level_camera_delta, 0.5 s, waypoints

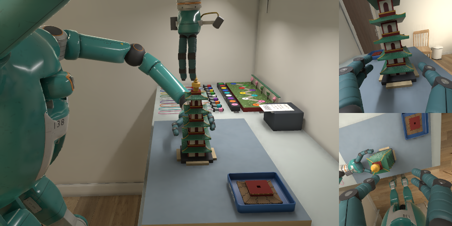R 49 159 725, 2 100 0, -19 0 -98, 69, tips 0 -44 145, 12 43 147, -12 42 147. L 68 378 842, 2 4 -100, -98 22 -1, 100, tips 0 59 146, 12 -58 146, -12 -58 147. Base. Camera 464, -1 36 93, 100 3 0

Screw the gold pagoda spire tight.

R478501440500500501501t500500500i500500500m500501500 L501423565500500500501t500500500i500500500m500499500 B500500500
